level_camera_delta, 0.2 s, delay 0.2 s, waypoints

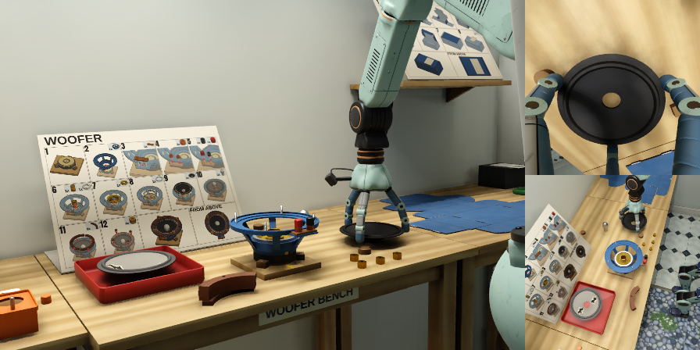R 237 290 1182, 0 100 0, 47 0 88, 138, tips 0 -78 147, 65 37 147, -68 39 147. Base. Camera 321, 0 14 99, 100 3 0

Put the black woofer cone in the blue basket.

R499444499500500500485t500509503i487493503m513493504 B500500500
